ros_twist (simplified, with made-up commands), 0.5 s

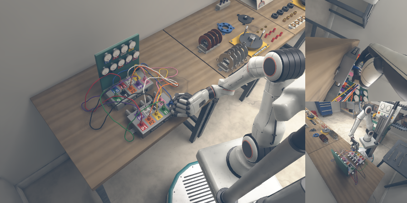R 444 237 65, 59 76 -27, -80 60 -6, 3, tips 20 49 155, 25 82 159, 9 64 89, -14 61 79, -32 60 72. Base. Camera -175 574 1059, 54 -21 -82, -30 -95 5

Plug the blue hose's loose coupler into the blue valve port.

twist: {linear: {x: -0.037, y: -0.083, z: 0.109}, angular: {x: 0.01, y: 0.00, z: 0.00}}
gripper: {position: 0.023}
thumb: {thumb_x: 0.005, thumb_y: -0.033, thumb_z: 0.003}
index: {index_x: -0.005, index_y: 0.034, index_z: -0.004}
middle: {middle_x: 0.000, middle_y: -0.006, middle_z: 0.026}
ring: {ring_x: 0.000, ring_y: -0.008, ring_z: 0.020}
little: {little_x: 0.002, little_y: -0.008, little_z: 0.018}
cmd_vel: {linear: {x: 0.000, y: 0.000}, angular: {z: 0.000}}
